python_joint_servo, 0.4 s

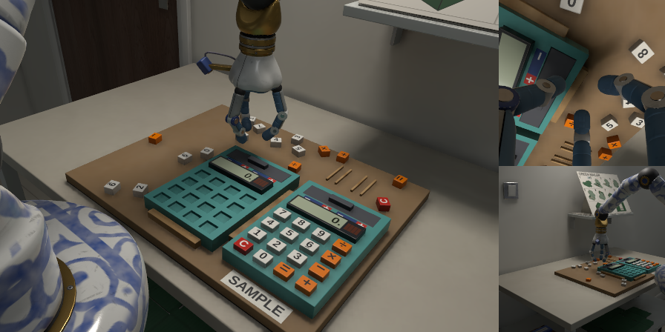R joints -26 43 -23 92 20 50 -3, 558 90 883, -1 -1 -100, 100 -2 -1, 37, tips 0 -27 147, 23 13 147, -23 13 147. Torso joints 534. Base. Camera 17 -328 1252, 66 51 -55, 64 -77 5
arm.servo_j([-0.461, 0.746, -0.401, 1.605, 0.344, 0.874, -0.047])
arm.gripper.move(0.037)
arm.move_thumb(0.000, -0.027, 0.147)
arm.move_index(0.023, 0.013, 0.147)
arm.move_middle(-0.023, 0.013, 0.147)
torso.move(0.534)
base.move(0.000, 0.000, 0.000)

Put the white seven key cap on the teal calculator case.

arm.servo_j([-0.547, 0.875, -0.559, 1.424, 0.504, 0.989, 0.679])
arm.move_middle(-0.023, 0.014, 0.147)
